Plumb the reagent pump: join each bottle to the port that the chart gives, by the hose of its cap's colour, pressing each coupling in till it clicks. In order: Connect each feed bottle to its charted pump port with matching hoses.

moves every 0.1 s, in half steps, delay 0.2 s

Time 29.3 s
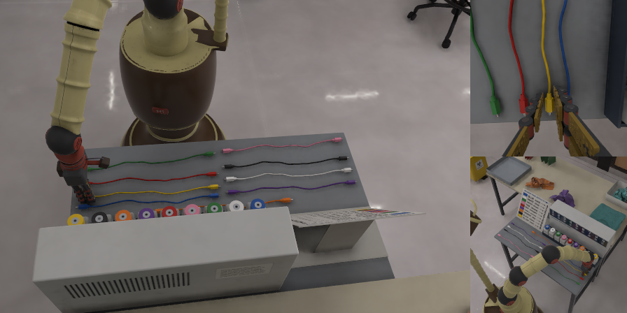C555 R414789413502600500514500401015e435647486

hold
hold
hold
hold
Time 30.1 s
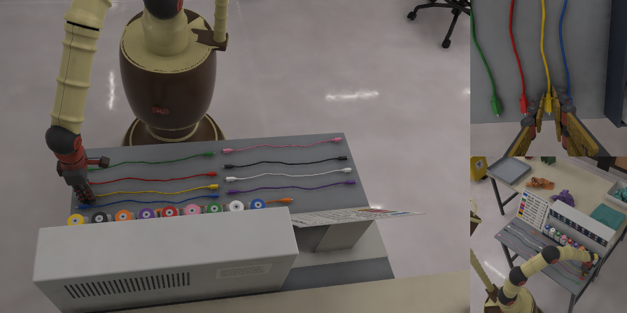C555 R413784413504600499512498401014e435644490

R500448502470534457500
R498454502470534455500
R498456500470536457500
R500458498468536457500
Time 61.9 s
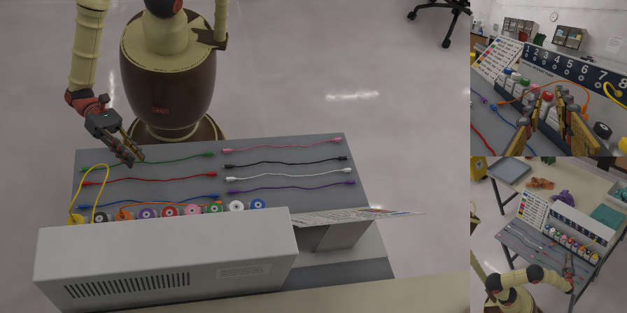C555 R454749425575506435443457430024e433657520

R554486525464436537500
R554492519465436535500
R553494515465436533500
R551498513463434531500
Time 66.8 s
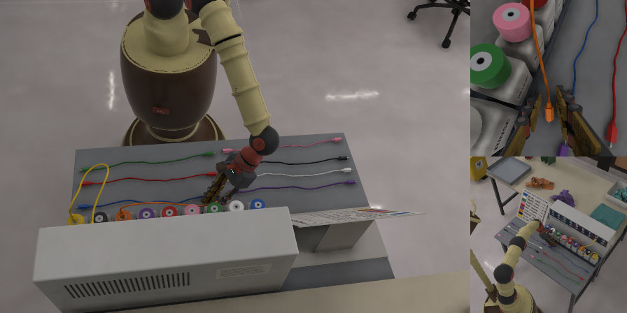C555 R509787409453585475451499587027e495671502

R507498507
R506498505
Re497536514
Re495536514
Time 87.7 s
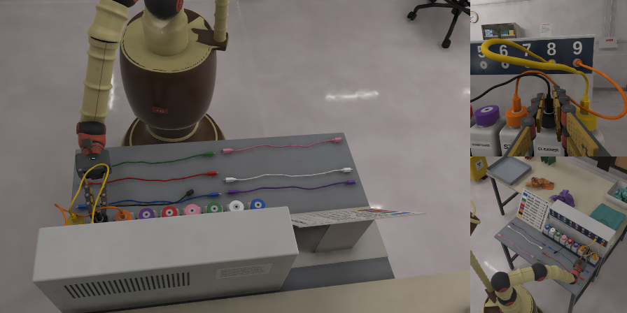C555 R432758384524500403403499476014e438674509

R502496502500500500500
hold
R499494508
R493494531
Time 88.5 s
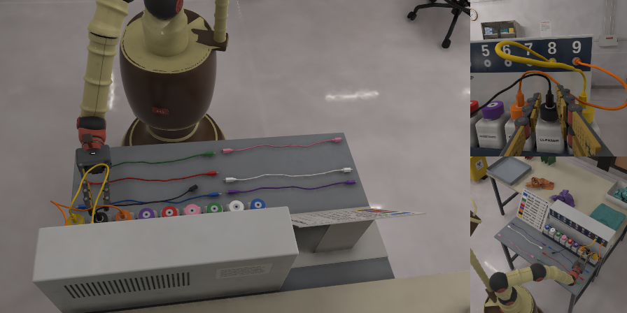C555 R430757396526501403403497474027e438670517

R514480582480454546500
R522480566475446554500
R527478557471442551500
R533480549469440547500
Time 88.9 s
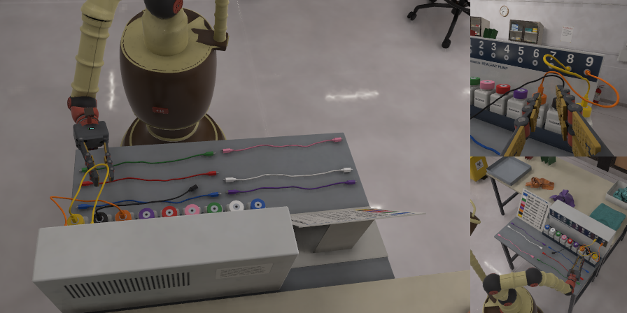C555 R433753414552500415420465451027e432668523

R538480542468440545500
R539480536466438543500
R539480532466436541500
R540482528466436539500
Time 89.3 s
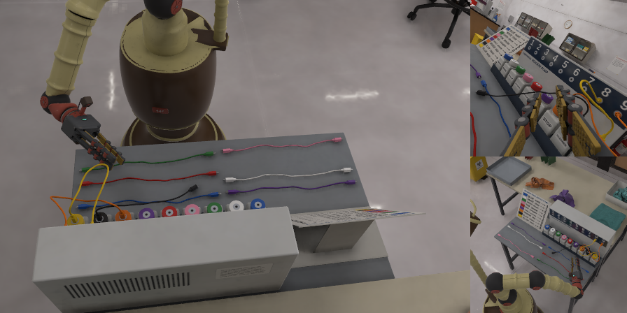C555 R441749423582506444463431438027e428670520

R542484526467436535500
R540488524467434533500
R540492522465432533500
R538494518465432531500
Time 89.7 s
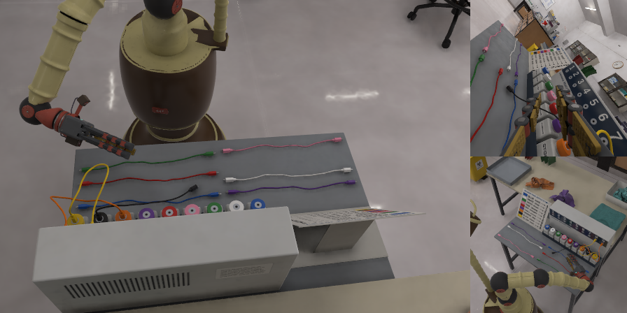C555 R448747427596519478505414449027e428671512

R539496516467432529500
R539500516467432529500
R537502514467430527500
R535502511467430527500
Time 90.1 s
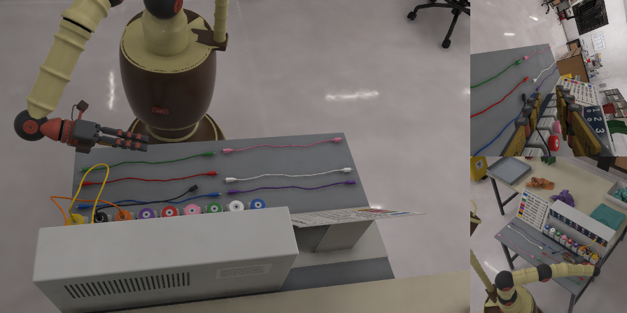C555 R457747431588543522546412489027e434671503

R535504509469432527500
R535504509469432525500
R533506507467430525500
R532508505467430525500
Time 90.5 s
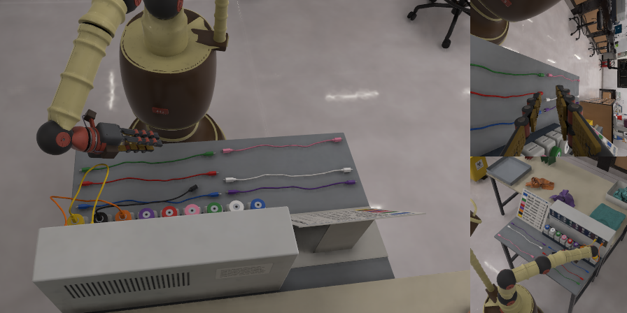C555 R464749433558565548555425536027e445669498

R530508503468430523500
R530510503468432523500
R530512501468432523500
R530512501468432521500
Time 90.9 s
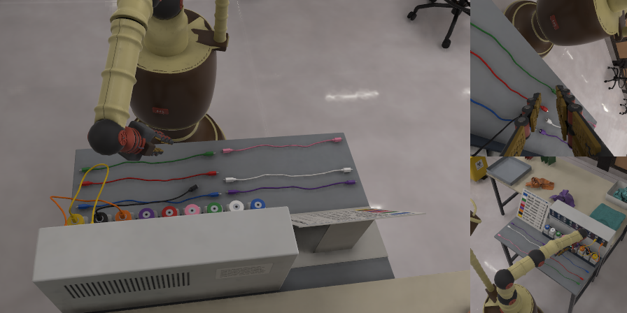C555 R471751434518585550536447577027e459665501

R530512499466430519500
R532514497466430519500
R534514497466432517500
R535516495466432515500
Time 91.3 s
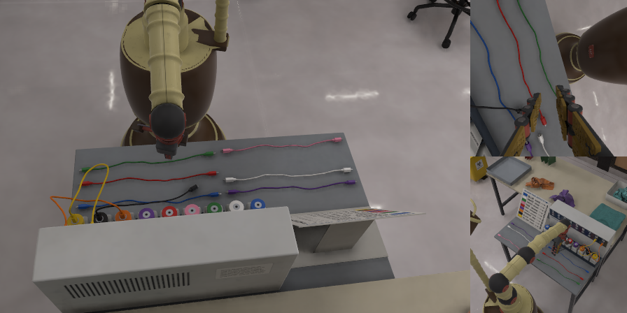C555 R478755433483595528496471596027e469662514

R535518495466430515500
R539522494467428513500
R543526492469428511500
R545534490471430509500
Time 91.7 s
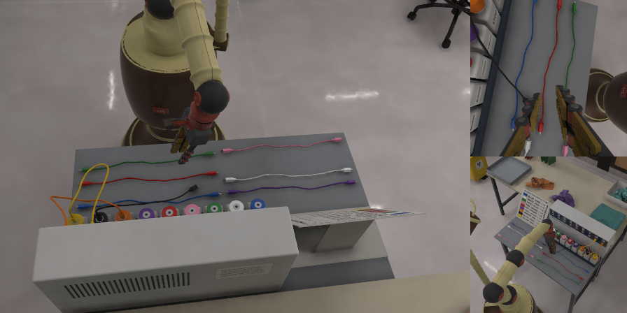C555 R486760432467594491449491585027e472660530

R547544488473436505500
R536554485484460502500
R522556484
R507536487
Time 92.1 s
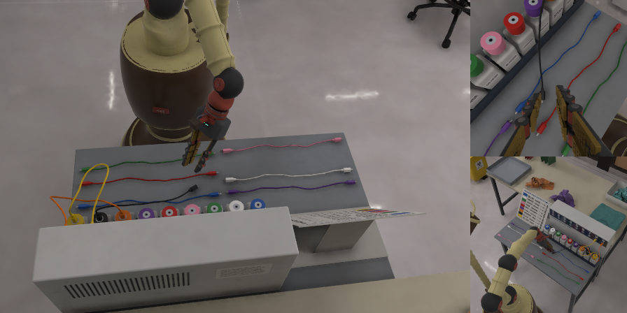C555 R495768429472588462418499558027e472657537

R500512496
hold
R495496506
hold
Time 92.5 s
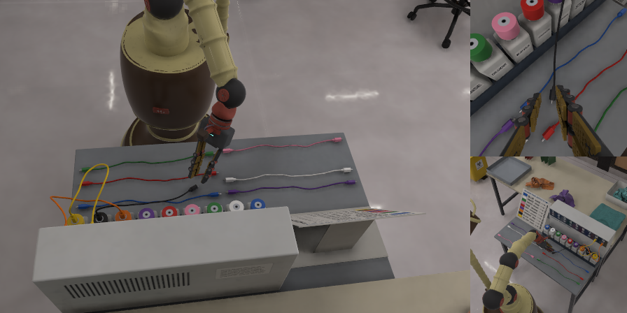C555 R497774427473588461417500556027e474659534

hold
R496496502
R494496501
hold
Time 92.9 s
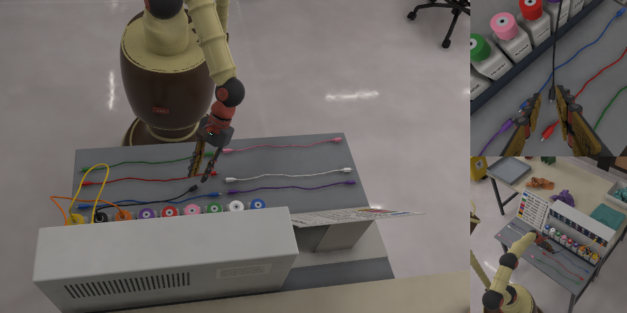C555 R497774427473588461417500556027e474659534

hold
hold
R487516493513512491500
R475538484524524482500
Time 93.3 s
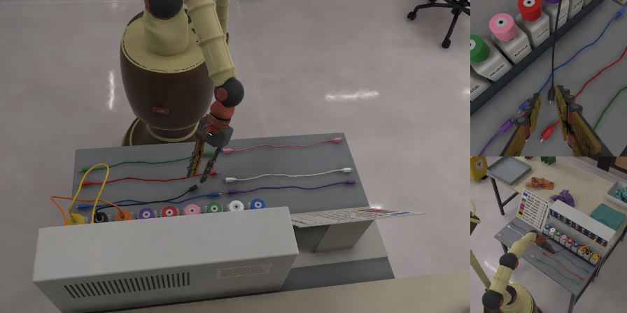C555 R496774427473588461417500556027e473659534

R474550479524524482500
R479546484515516487500
R487532493507508493500
R490522497502502496473
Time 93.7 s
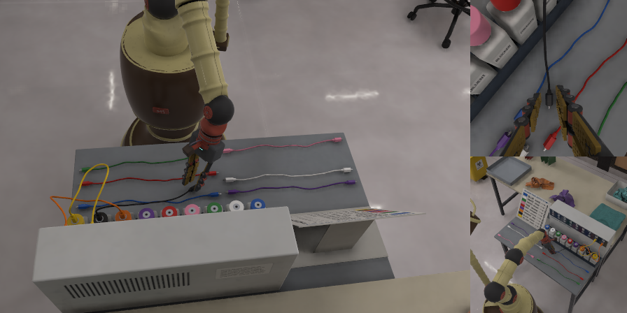C555 R492784423479595479427499568027e475661521

R494510499
hold
hold
hold
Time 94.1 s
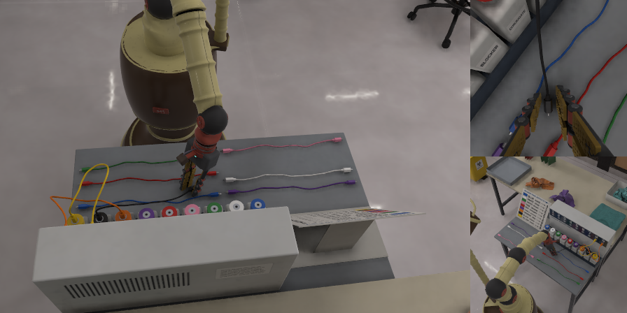C555 R491788422480596480428499569027e475663518

hold
hold
hold
hold
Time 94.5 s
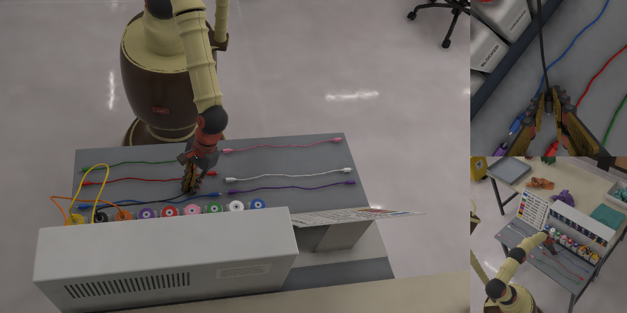C555 R491788422480596480428499569015e475663518

hold
hold
hold
hold
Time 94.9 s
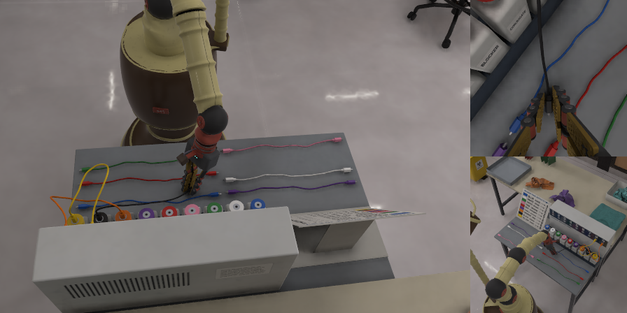C555 R491788422480596480428499569014e475663518

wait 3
R501466510
R500436520500502500500
R486414539498512498500
R468414561498522496500
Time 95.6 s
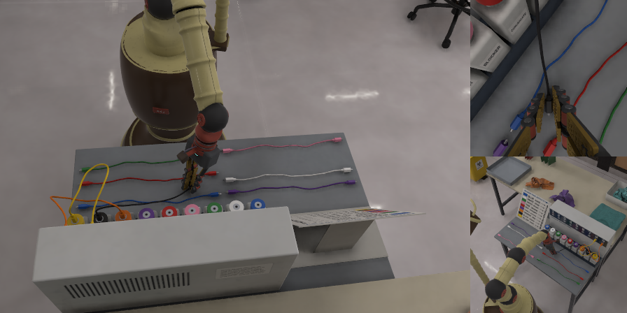C555 R491779425480596480429500570014e474659522

R448426577499536494500
R436440582501548492500
R444432563501556490500
R458412536499560488500
